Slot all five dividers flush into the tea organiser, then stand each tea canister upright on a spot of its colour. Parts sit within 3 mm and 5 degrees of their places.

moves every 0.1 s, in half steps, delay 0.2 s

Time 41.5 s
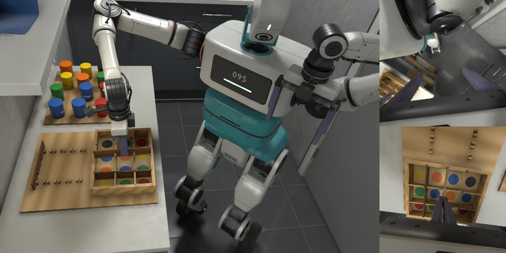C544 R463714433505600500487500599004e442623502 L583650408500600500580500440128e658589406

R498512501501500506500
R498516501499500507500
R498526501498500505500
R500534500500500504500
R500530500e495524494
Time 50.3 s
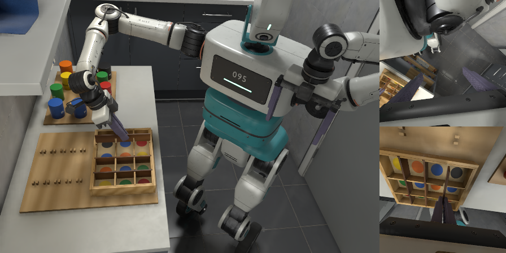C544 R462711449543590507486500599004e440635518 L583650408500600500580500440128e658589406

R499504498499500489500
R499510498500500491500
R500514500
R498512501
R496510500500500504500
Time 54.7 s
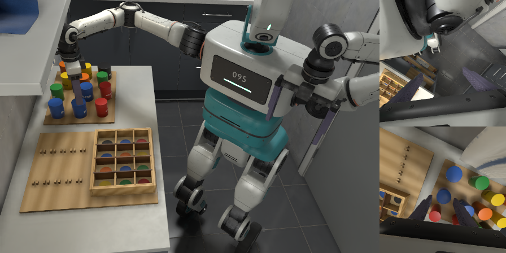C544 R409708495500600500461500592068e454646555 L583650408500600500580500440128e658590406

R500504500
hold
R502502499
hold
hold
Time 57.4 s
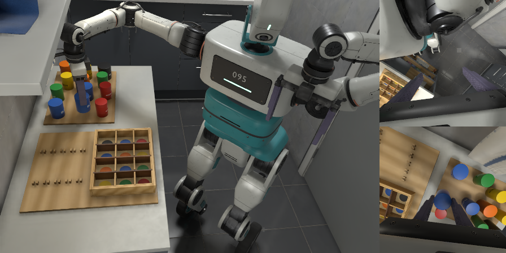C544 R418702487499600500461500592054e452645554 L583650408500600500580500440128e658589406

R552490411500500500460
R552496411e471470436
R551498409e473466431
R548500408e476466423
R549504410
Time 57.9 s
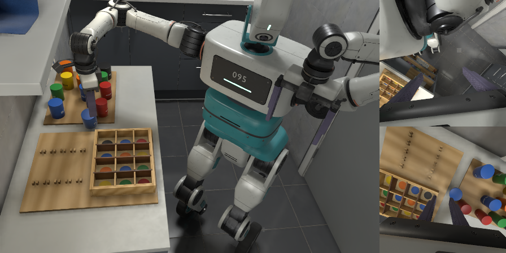C544 R432698463499600500461499592038e444637536 L583650408500600500580500440128e658589406

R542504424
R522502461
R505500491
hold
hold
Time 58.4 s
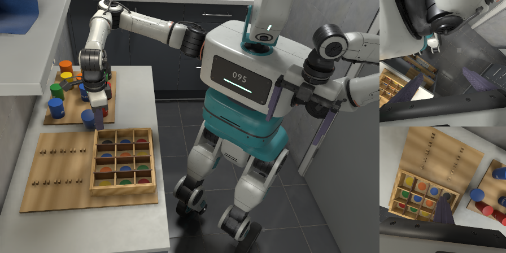C544 R441699447499600500461499592000e441632522 L583650408500600500580500440128e658589406

hold
R497500508500490500540
R490500518501478497540
R486500526501468497540
R481502531501460497540
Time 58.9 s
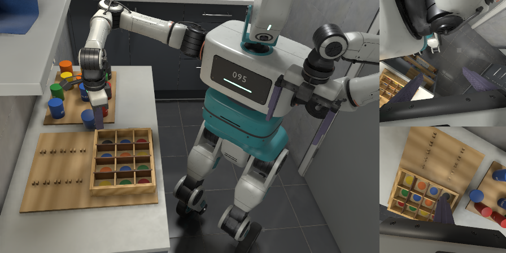C544 R440699449500600500454500589011e441633524 L583650408500600500580500440128e658590406

R479502536503456497536
R480500538503454497500
R479500536502454499500
R479502536504454498500
R479502536504454498500
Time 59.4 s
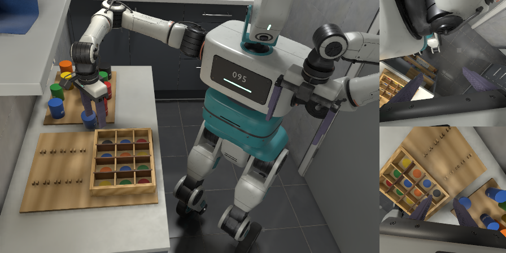C544 R434699459502600502422500562068e442636532 L583650408500600500580500440128e658590406

R477500537504454498500
R478500539504454498500
R480502538504454500500
R477502537504454500500
R477502537504454500500
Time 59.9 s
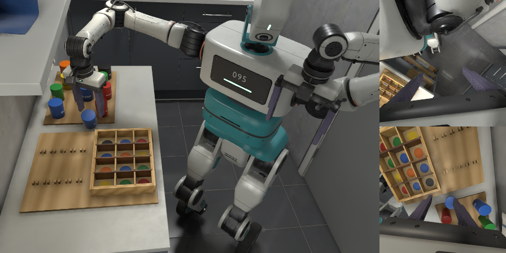C544 R428700469502600507402500522068e444639538 L583650408500600500580500440128e658590406

R479506536504456500500
R481512531503460501500
R486518522503470501500
R490522516502480499500
R495520509
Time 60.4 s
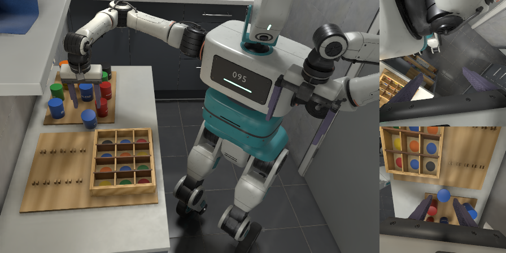C544 R423702478498600510401500484068e446641543 L583650408500600500580500440128e658590406

R499514503500498500500
R500508500
R500504500
R500502500
hold
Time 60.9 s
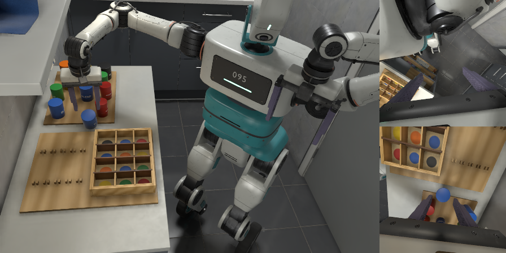C544 R422706479498599510402500479068e447642544 L583650408500600500580500440128e658590406

hold
R500504500498506501500
R500506500498514501500
R502508499497518499500
R502512499496516500500
R500530500497512499500
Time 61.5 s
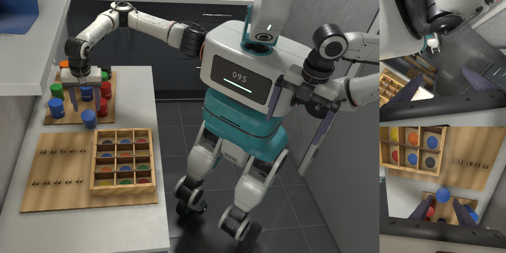C544 R422707479498600509401500486068e447642545 L583650408500600500580500440128e658590406

R500546500
R499548498
R500538500498500501500
R500522500
hold
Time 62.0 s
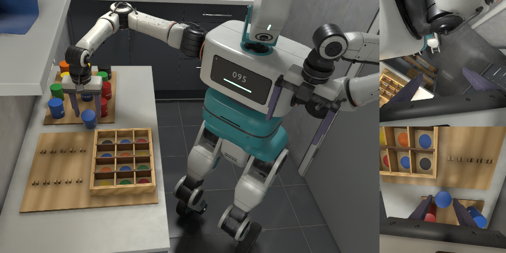C544 R422717479500600508400500493068e447643545 L583650408500600500580500440128e658590406

R500500500
R500498500500500500473
hold
R500500500
hold
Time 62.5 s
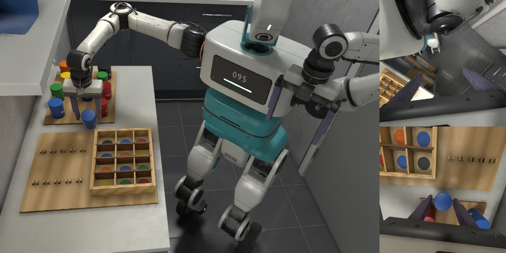C544 R422718479500600507400500493054e447644545 L583650408500600500580500440128e658590406

hold
hold
R510482502
R521460502
R539440498498500501500
R556432492496498500500
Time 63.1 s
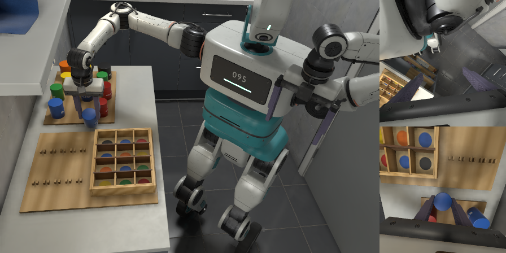C544 R425714479499600507400500493053e448643546 L583650408500600500580500440128e658590406

R570436479490494498500
R577448462485492496500
R579466446479490497500
R578484436474488496500
R575498433473486495500
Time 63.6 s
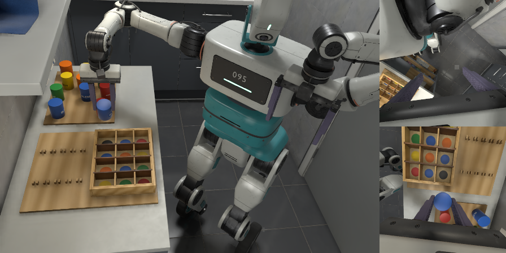C544 R443699471500600495401499488053e450643549 L583650408500600500580500440128e658589406

R568506436475486494500
R550516451480490494500
R532522468487494495500
R515520484
R505516496
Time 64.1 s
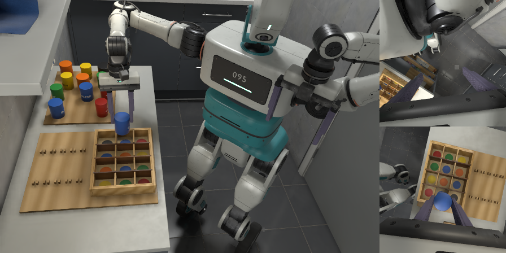C544 R459701457505597476402500478053e449643548 L583650408500600500580500440128e658589406

R502510499
R500506500
hold
hold
hold
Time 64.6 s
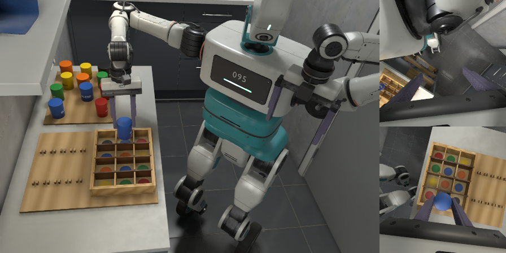C544 R460704456506597475403500478053e449643548 L583650408500600500580500440128e658590406

R498512501
R498528501
R498538501
R500540500
R500534500
R500524500
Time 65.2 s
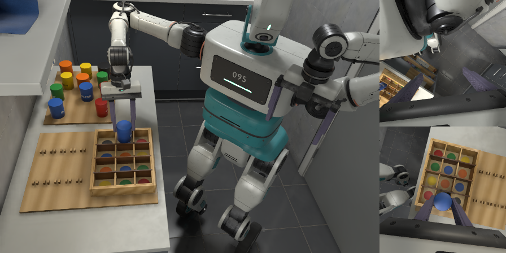C544 R459711457506597475403500478053e449644548 L583650408500600500580500440128e658590406

R500512500
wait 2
R501500502500500500511
hold
R500500500
hold
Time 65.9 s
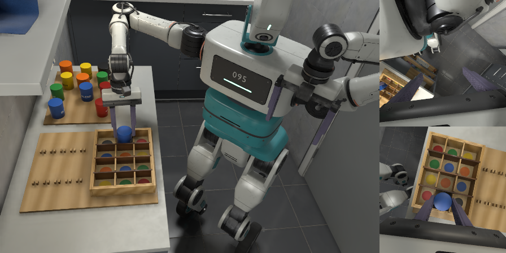C544 R460715457506597475403500478053e449645548 L583650408500600500580500440128e658590406

hold
hold
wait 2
R499476503
R493454510500504500500
R474450534505516502500
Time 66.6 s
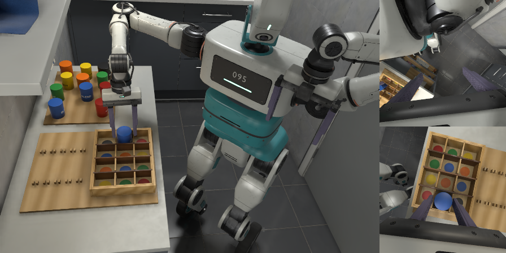C544 R460715457506597475403500478064e449644548 L583650408500600500580500440128e658590406

R454456563512526501500
R442470579515534500500
R439484587518536501500
R436494591518538501500
R438502590517538499500e530510532
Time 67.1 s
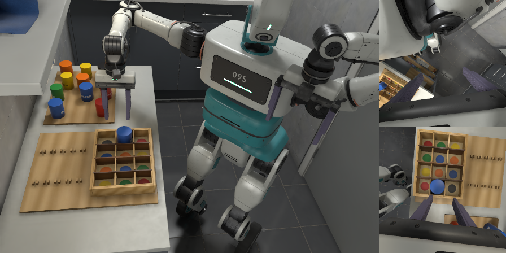C544 R449703471500598483400500499064e456645558 L583650408500600500580500440128e658590406

R441506586516536497500e524514524
R445510578514532498500
R459518560513524499500
R474524540508516498500
R487520519504508500500
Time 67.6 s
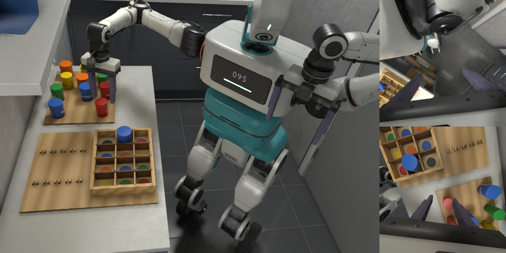C544 R433704495499600497405500532064e462648565 L583650408500600500580500440128e658589406

R495514504
R499508498
R501504497500500500500
R500502500
R500502500
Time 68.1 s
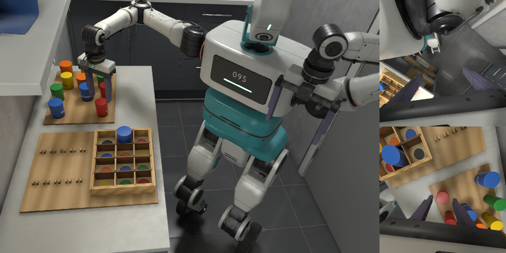C544 R430709498500600500407500537064e463647566 L583650408500600500580500440128e658589406

hold
hold
R500520500
R499540498
R498542501
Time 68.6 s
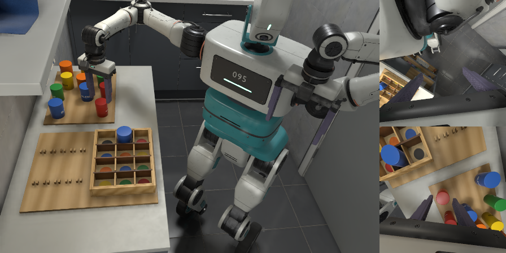C544 R431711498500600500407500537064e463647566 L583650408500600500580500440128e658589406

R500534500
R500518500
hold
R500500500
R500500500500500500472
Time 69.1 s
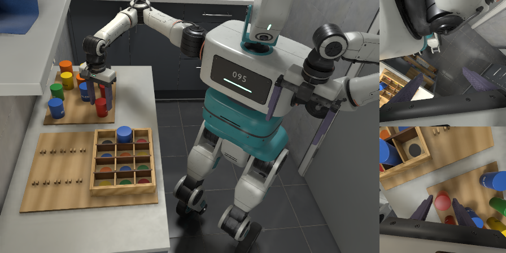C544 R430718498500600500407500537064e463647566 L583650408500600500580500440128e658589406

hold
hold
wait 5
R504476500
R510450498
R522430486
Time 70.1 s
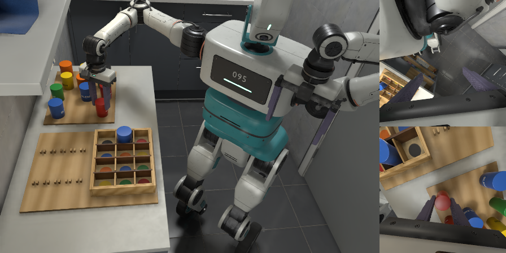C544 R431717498500600500407500537046e463647566 L583650408500600500580500440128e658589406

R535420471
R546428451
R550446431
R552466417
R552480411
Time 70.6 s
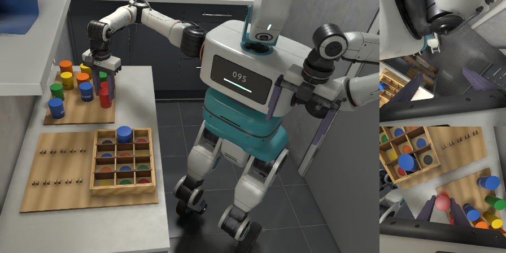C544 R439698489499600500407499537046e457645559 L583650408500600500580500440128e658589406

R551492409
R550498407e457476412
R552500406
R550498407
R550500407
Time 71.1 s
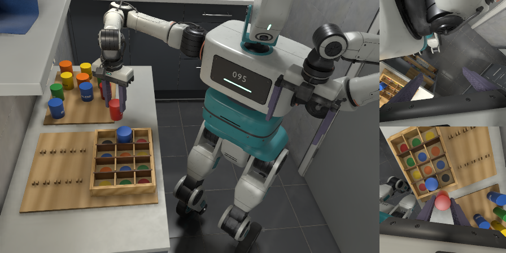C544 R452695467500600501407500537046e445640540 L583650408500600500580500440128e658589406

R550500407
R550502407
R550500407e502484394
R550502407e510484397
R548504408e518488400
